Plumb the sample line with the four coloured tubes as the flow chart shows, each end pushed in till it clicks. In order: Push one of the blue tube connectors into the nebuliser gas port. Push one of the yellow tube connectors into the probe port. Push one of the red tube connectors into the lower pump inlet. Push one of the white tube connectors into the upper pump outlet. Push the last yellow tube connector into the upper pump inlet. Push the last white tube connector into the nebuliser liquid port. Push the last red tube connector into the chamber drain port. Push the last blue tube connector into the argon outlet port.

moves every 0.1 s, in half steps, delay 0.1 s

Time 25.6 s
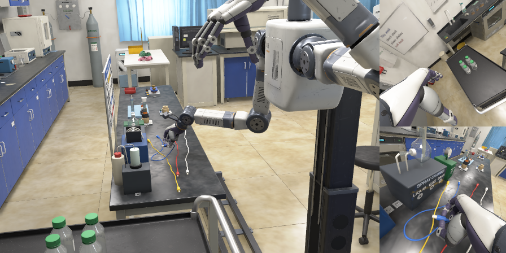C519 R465671686467594488467501594001t517534607i520556608m507545563r490543556l478541551e568625640 L517530446500600500599500512096t515512623i521394624m504394625r487393622l472396602e595538423

R487504567502522499500
R489502546500510500500
R491502524
R490500507
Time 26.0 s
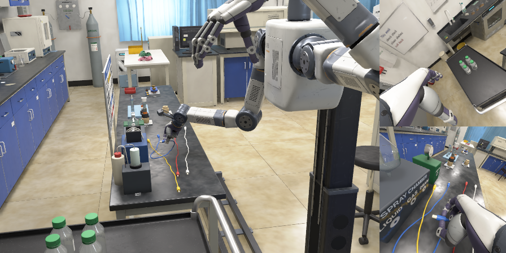C519 R463672700466594495485500599001t517534607i520556608m507545563r490543556l478541551e559623642 L517530446500600500599500512096t515512623i521394624m504394625r487393622l472396602e595538423

R490498500
hold
R493500498
hold
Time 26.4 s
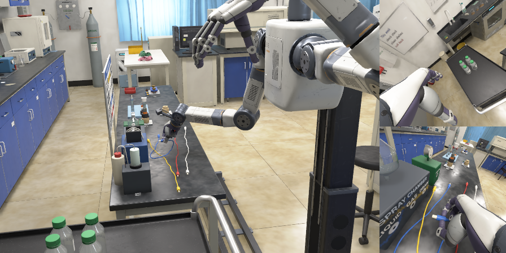C519 R461671701465594495485500599001t517534607i520556608m507545563r490543556l478541551e557623642 L517530446500600500599500512096t515512623i521394624m504394625r487393622l472396602e595538423

hold
hold
hold
R486498498502508499500
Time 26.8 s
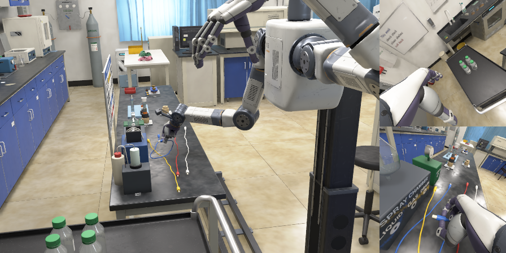C519 R461672701465594495485500599001t517534607i520556608m507545563r490543556l478541551e556623642 L517530446500600500599500512096t515512623i521394624m504394625r487393622l472396602e595538423

R469498495502516499500
R455498493500524497500
R452500493500526497500
R455500493500522497500
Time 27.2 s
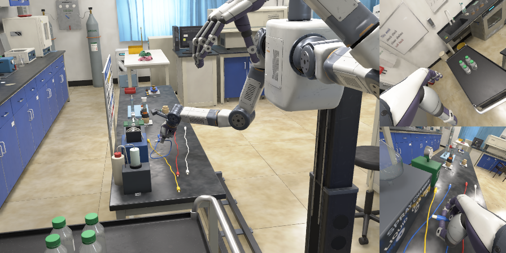C519 R457671701466594498494500600001t517534607i520556608m507545563r490543556l478541551e550621640 L517530446500600500599500512096t515512623i521394624m504394625r487393622l472396602e595538423

R464498495
R478498497
R489498498
hold
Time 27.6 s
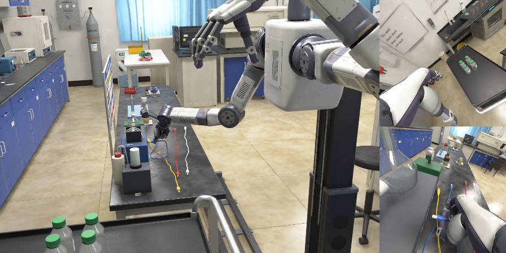C519 R449671700467594501503500600001t517534607i520556608m507545563r490543556l478541551e540618638 L517530446500600500599500512096t515512623i521394624m504394625r487393622l472396602e595538423

R497500500
hold
hold
hold
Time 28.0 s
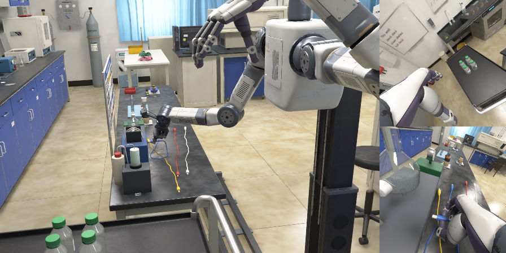C519 R449671700467594501503500600001t517534607i520556608m507545563r490543556l478541551e539618638 L517530446500600500599500512096t515512623i521394624m504394625r487393622l472396602e595538423

hold
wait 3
R501500502
hold
R501500502500502500500
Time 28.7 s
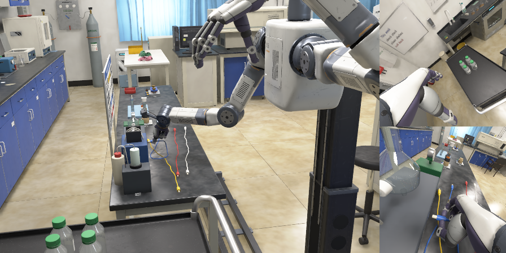C519 R449671700467594501503500600001t517534607i520556608m507545563r490543556l478541551e539618638 L517530446500600500599500512096t515512623i521394624m504394625r487393622l472396602e595538423

hold
hold
R492500499
R485500496499502498500
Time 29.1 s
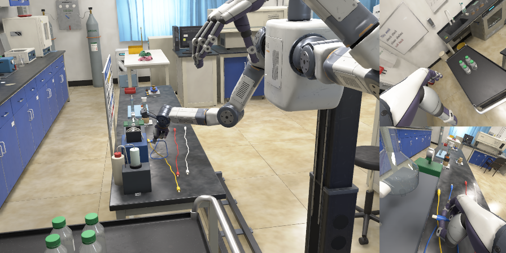C519 R449671700467594502504500600001t517534607i520556608m507545563r490543556l478541551e539618638 L517530446500600500599500512096t515512623i521394624m504394625r487393622l472396602e595538423

R482500496
R485500496
R489500498
R492500499500502500500
